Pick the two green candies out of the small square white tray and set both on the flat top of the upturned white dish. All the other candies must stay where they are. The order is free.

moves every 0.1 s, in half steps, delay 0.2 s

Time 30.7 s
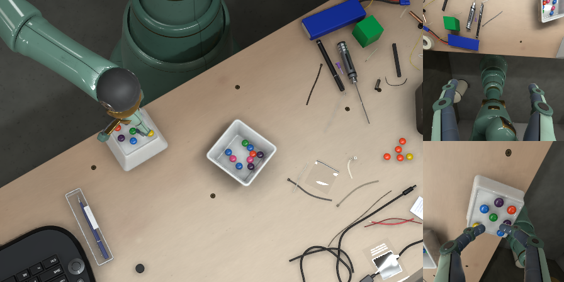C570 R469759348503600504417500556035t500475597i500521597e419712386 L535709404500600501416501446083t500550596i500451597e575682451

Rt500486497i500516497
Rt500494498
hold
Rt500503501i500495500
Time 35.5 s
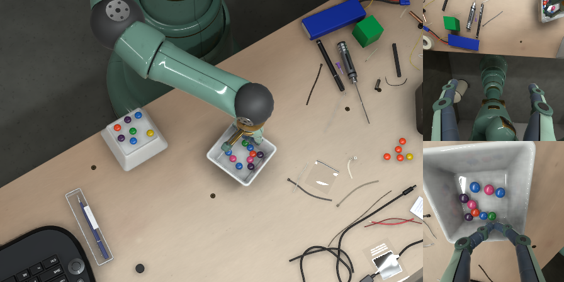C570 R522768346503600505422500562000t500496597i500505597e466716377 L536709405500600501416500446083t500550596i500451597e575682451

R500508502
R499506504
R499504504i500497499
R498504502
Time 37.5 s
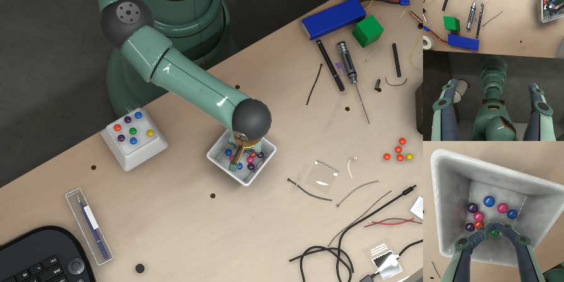C570 R521770341502600505406500535000t500496597i500504597e470718377 L536709405500600501416500446083t500550596i500451597e575682451

R499476504498508500500
R498472502496528503500
R496474501495548503500
R494476501495552503500
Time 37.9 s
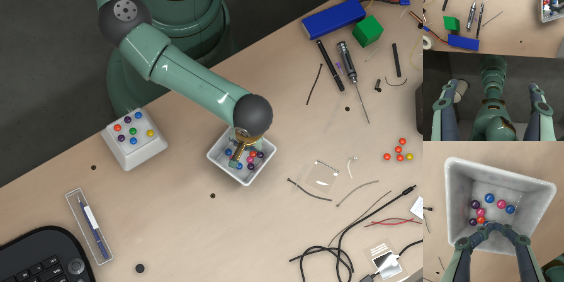C570 R521766341501600503410500543000t500496597i500504597e469715377 L536709405500600501416500446083t500550596i500451597e575682451

R492480500496546503500
R494488501498528502500
hold
hold
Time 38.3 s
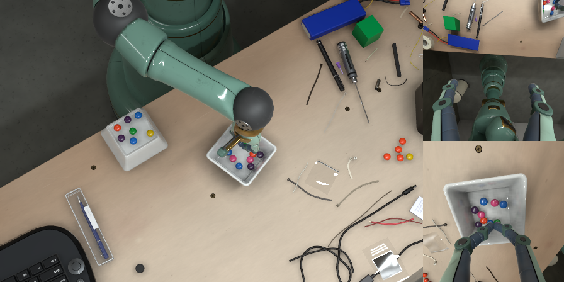C570 R519762341500600500428500570000t500496597i500504597e467713377 L536709405500600501416500446083t500550596i500451597e575682451

hold
hold
R501502506504498499500
R504506509508496498500
R507510513512492500500
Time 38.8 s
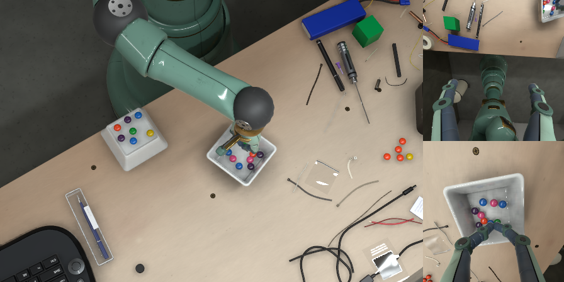C570 R520762341500600502428499569000t500496597i500504597e468713377 L536709405500600501416500446083t500550596i500451597e575682451

R507512515516490499500
R505512517518490498500
R505512515518492498500
R505512513516492499500
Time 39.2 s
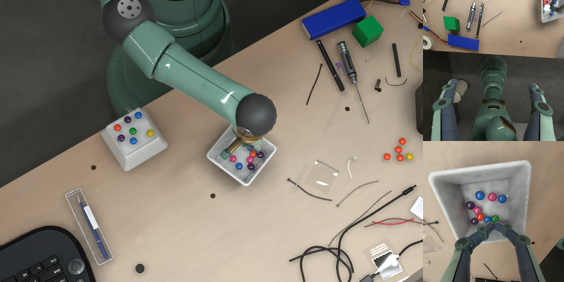C570 R521765344500599513424492564000t500496597i500504597e471716378 L536709405500600501416500446083t500550596i500451597e575682451

R504512511514494497500
R502510510508496498500
R499508506504498499500
R497508505
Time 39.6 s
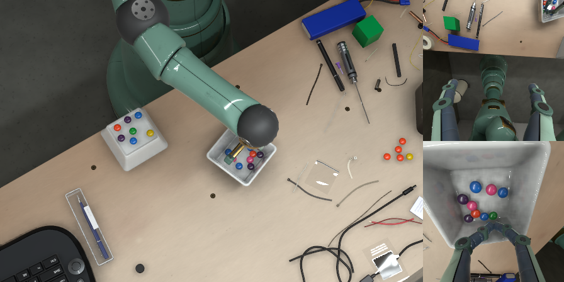C570 R523768345501597523421487559000t500496597i500504597e476718379 L536709405500600501416500446083t500550596i500451597e575682451

R499506504
R499504504
R497504505
hold
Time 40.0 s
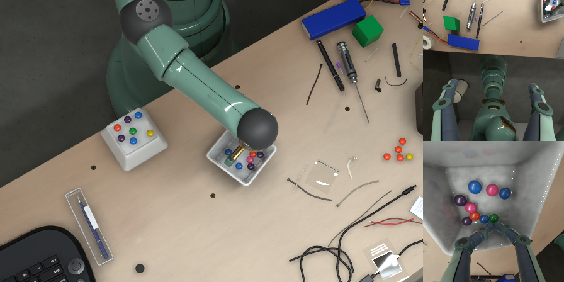C570 R523770345501597524421486559000t500496597i500504597e477719380 L536709405500600501416500446083t500550596i500451597e575682451

R495502507
R493502507
R493502507
R493502507
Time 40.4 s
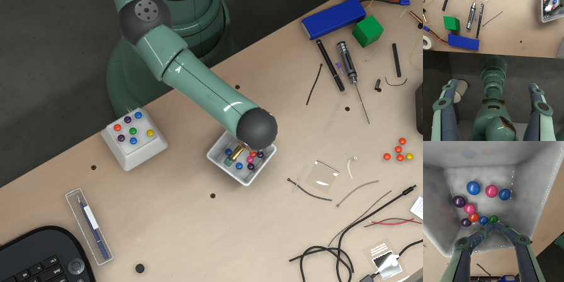C570 R522770346501597523420487559000t500495597i500504597e476719379 L536709405500600501416500446083t500550596i500451597e575682451

R493502507
R493502505
R492502502
hold
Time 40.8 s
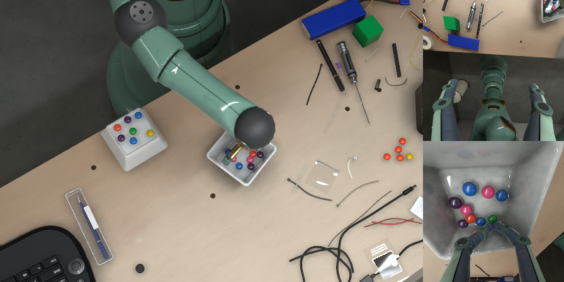C570 R521770346501597523420487559000t500495597i500504597e475719379 L536709405500600501416500446083t500550596i500451597e575682451

hold
hold
hold
hold
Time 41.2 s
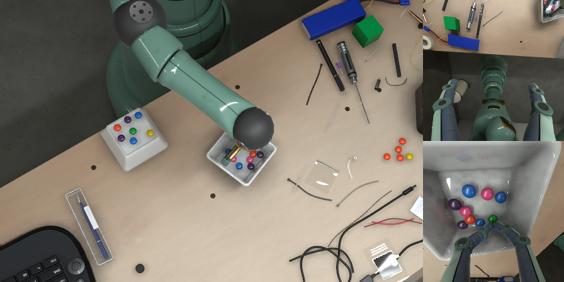C570 R521770346501597523420487559000t500495597i500504597e475720379 L536709405500600501416500446083t500550596i500451597e575682451

hold
hold
hold
hold
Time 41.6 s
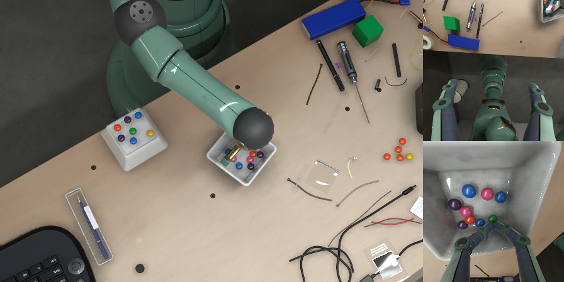C570 R521770346501597523420487559000t500495597i500504597e475720379 L536709405500600501416500446083t500550596i500451597e575682451

hold
hold
hold
hold
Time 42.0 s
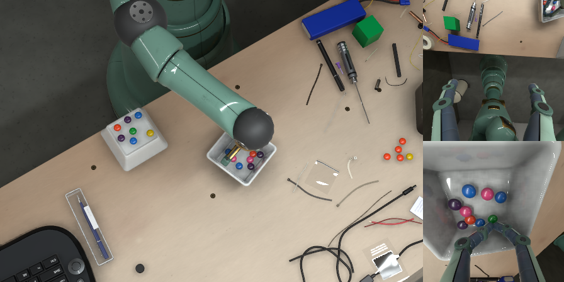C570 R521770346501597523420487559000t500495597i500504597e475720379 L536709405500600501416500446083t500550596i500451597e575682451

hold
hold
hold
R496500503496486499500
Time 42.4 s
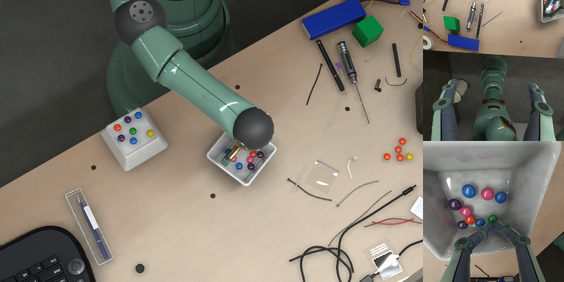C570 R521770346501597523420487559000t500495597i500504597e475720379 L536709405500600501416500446083t500550596i500451597e575682451

R496500501491472496500
R494500499489468494500
R494498499488468492500
R496498499490466492500
